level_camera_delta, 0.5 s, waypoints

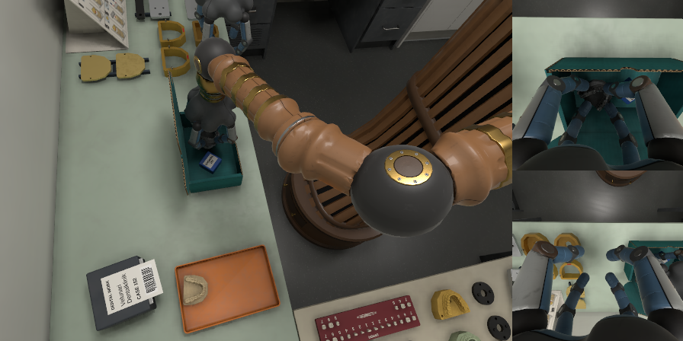R -17 591 626, 0 100 0, -54 0 -84, 63, tips 0 -47 179, 36 0 179, 0 36 179, -38 0 180. L -42 730 425, -6 100 -1, 84 4 -54, 40, tips 0 28 175, 35 0 178, 0 -31 178, -35 -1 178. Base. Camera 1624, 11 91 40, 99 -12 0

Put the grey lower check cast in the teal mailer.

R500500501500500500468t500516499i484500497m500484497r518500497 L501504498500500500499t500509501i498500497m500498497r501501497 B500500500
